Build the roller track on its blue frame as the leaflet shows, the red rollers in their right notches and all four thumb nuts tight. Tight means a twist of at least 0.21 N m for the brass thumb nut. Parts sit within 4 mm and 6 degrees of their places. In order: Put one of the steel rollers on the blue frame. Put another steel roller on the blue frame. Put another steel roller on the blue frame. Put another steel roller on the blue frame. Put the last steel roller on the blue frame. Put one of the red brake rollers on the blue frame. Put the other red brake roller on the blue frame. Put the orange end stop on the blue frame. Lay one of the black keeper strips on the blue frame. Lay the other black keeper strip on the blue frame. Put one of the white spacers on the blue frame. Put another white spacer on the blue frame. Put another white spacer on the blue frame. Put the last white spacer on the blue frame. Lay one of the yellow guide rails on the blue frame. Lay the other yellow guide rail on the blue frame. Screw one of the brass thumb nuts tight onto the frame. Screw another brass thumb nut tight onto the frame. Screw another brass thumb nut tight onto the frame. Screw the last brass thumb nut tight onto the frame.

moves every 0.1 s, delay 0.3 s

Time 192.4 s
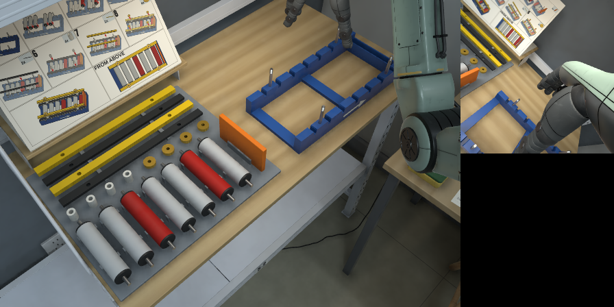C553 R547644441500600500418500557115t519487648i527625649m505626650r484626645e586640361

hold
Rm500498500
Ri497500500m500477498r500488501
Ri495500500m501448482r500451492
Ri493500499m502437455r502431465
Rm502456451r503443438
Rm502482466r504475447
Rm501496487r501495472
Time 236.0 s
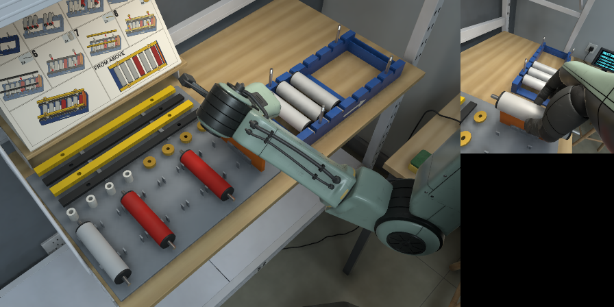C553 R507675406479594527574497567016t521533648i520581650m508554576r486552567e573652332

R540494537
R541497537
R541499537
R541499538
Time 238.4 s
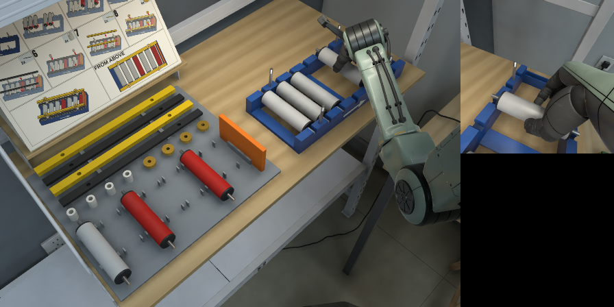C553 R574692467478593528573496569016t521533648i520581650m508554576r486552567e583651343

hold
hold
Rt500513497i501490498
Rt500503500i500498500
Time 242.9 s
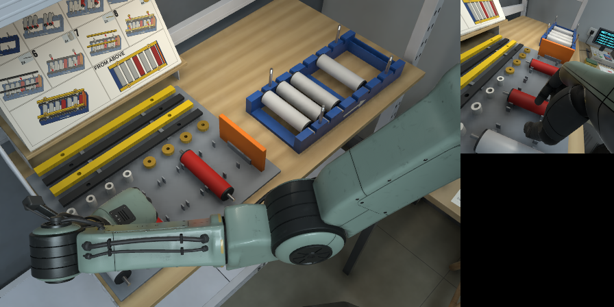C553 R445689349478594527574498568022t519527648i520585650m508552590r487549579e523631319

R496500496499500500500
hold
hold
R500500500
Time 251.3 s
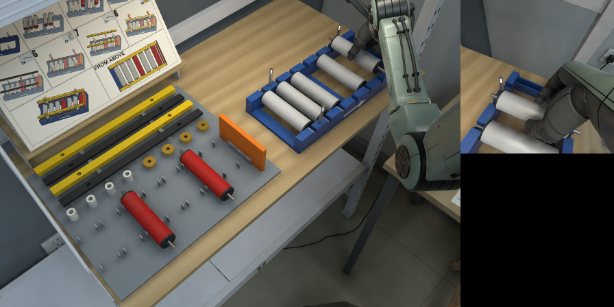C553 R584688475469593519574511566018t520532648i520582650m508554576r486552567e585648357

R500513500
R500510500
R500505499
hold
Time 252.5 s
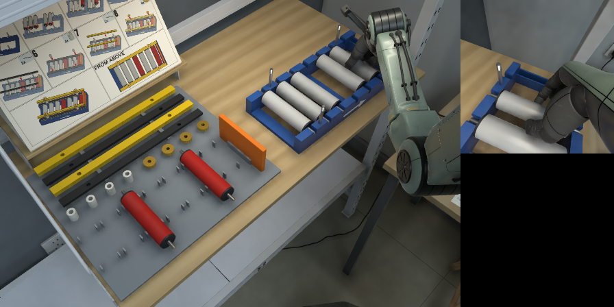C553 R584697475468593520574511567019t521532648i520584650m508554576r486552567e585649355

R499480498
R492474493501500500500t499498501m500499502r500499502
R483474486m500499507r500498506
R473483476500500499500r500499507
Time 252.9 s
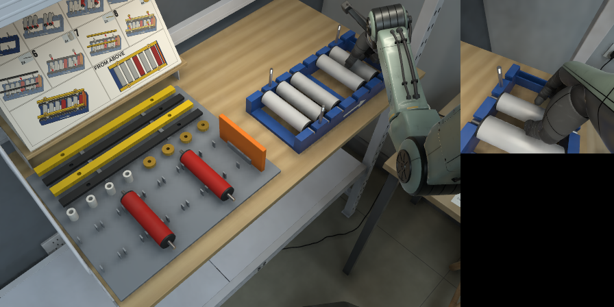C553 R584693475468593520574511566021t521530648i520585650m508554576r486552567e585649355

R465493469500499499500t500499500m500500507r500499507
R461497466501499499500m500499506r500499506
R460498466i500499500m500499506r500498505
R460498465500500499500r500499503
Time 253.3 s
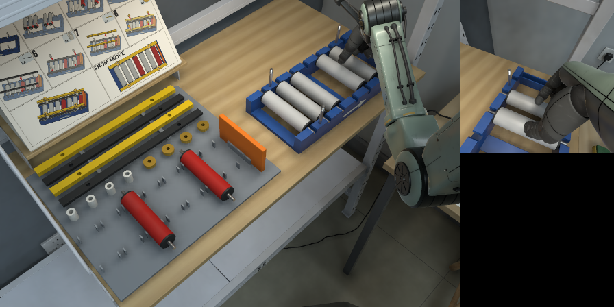C553 R575685467469593521574510566022t520528649i520586650m508553582r487550573e584650350

R461498466
R461498466500499500500m500501501
R461499465500499500500
R460498465500499499500
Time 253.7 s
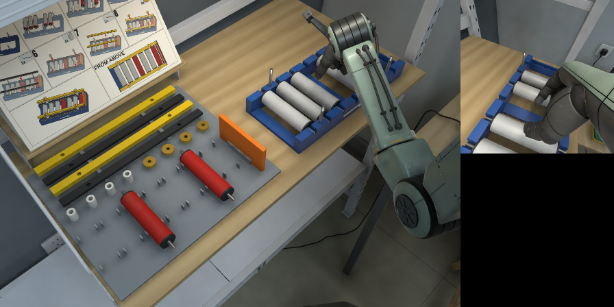C553 R558683452471593522574507566022t520527649i520585650m508552589r487548579e582652338

R460498466
R460498466
R461499466500499500500
R461498466500499499500
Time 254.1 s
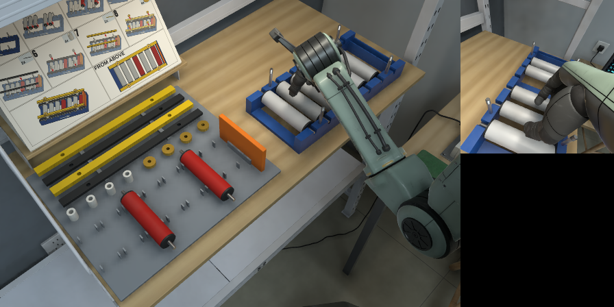C553 R541682436473593523574505567023t520527649i520585650m508553589r487548579e583653331

R460498465
R460499465
R460499465500500499500
R460499466
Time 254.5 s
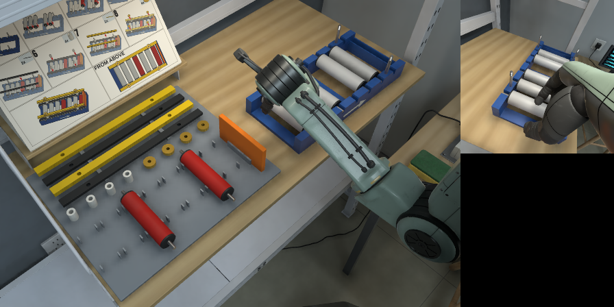C553 R524681421474593524574503567023t520527649i520585650m508553589r487548579e582653330

R460500466
R460501465499499500500
R461502466499499499500
R465510470500499499500
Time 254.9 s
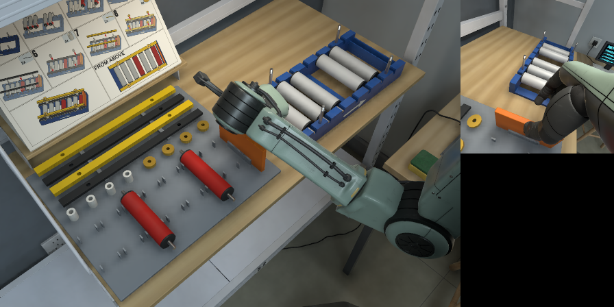C553 R507680406475594525574502567023t520527649i520585650m508553589r487548579e576652331

R470518474
R478522480
R486520487499499500500
R493512494
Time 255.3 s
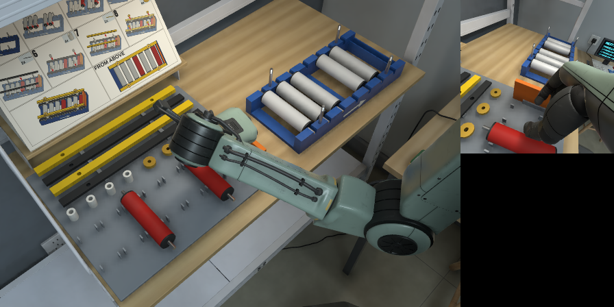C553 R491684392477594526574500567023t520527649i520585650m508553589r487548579e566651331

hold
hold
hold
hold
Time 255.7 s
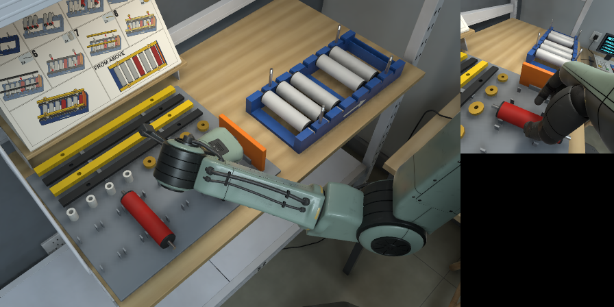C553 R486690387477594526573500568023t520527649i520585650m508553589r487548579e563650330

hold
R500506500
R501513500
R501517501
R501517501
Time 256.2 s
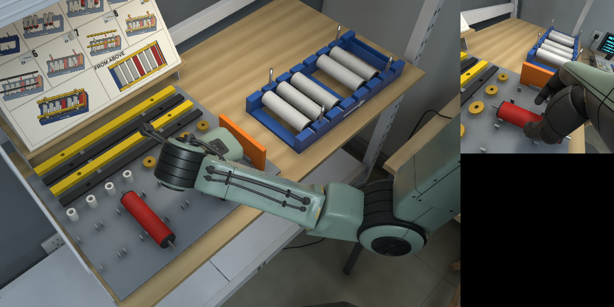C553 R486690387476594525573500568023t520527649i520585650m508553589r487548579e563650330

R501515500
R500512500
R500506500
hold
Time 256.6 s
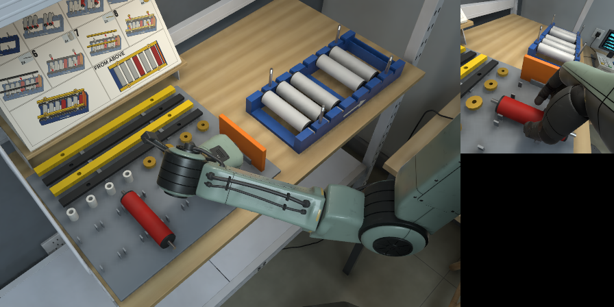C553 R486697387477594525573500568023t520527649i520585650m508553589r487548579e564650330

hold
hold
hold
R501500500
hold
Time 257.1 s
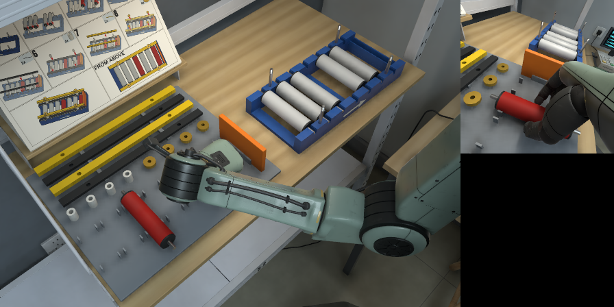C553 R486700387476594525573500568023t520527649i520585650m508553589r487548579e564650330

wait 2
Rt500503500i500496500
Rt499505500i500494500
Ri500494500
Rt500501500i500498500
Rt501508498i501492498m500500499r500500499
Rt501515496i502485496m500500496r500500496
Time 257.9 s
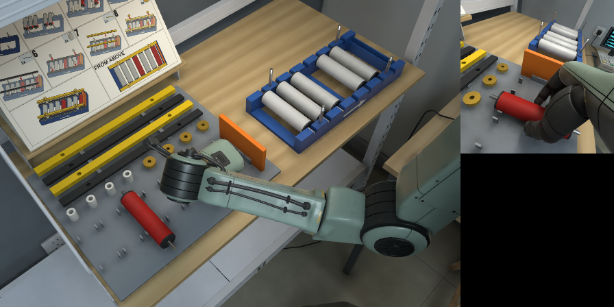C553 R486700387476594525573500568020t519529649i520582650m508553589r487548579e564650330

Rt502520495i503481494
Rm500500496r500500496
R500494500t501520495i503481495m500500496r500500497
R500484500m500500496r500500497
R501472501t502521495m500500496r500501497
R503461502
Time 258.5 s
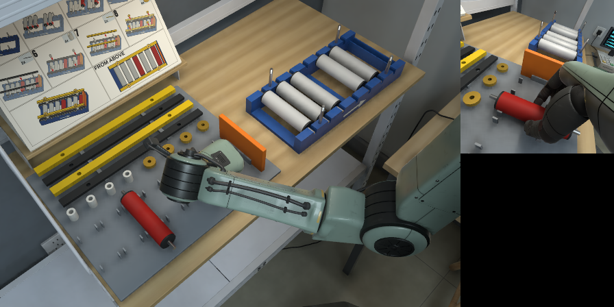C553 R486700387476594525573500568018t520530649i520580650m508553585r487548575e564650330

R511459509500501499500m500500496r500501497
R523464520
R533473530t503520495m500501497r500501497
R538483534
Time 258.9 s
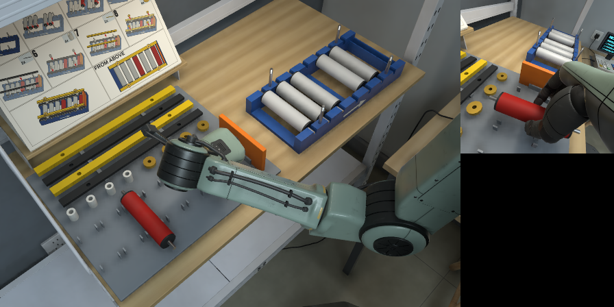C553 R487689388476594525573500568018t519530649i520580650m508553580r487549571e564650330

R540489535
R540492536r500501499
R540492536501501500500
R540493536
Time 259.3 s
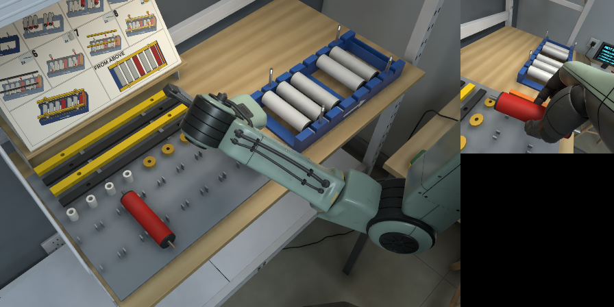C553 R500677400477594524574500568018t519530649i520580650m508554576r487550568e569651332

R540493536
R541494536
R541494536
R540497536
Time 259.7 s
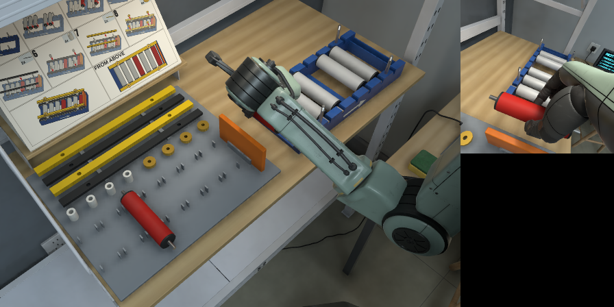C553 R517673416477594524574501567018t519530649i520580650m508554576r486551567e577652332

R540498536502501500500
R540499537
R540504536
R538512534501501499500
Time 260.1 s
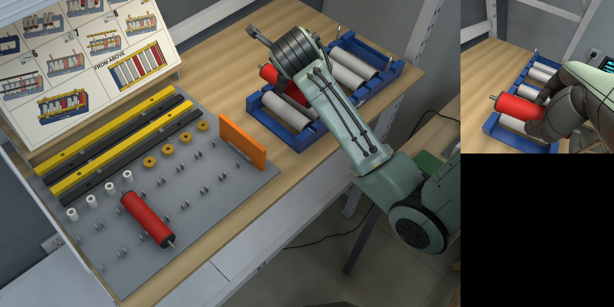C553 R535671431477594524574501567018t519530649i520580650m508554576r486551567e580652333

R535520531
R531525528
R525527522501501500500
R516525515
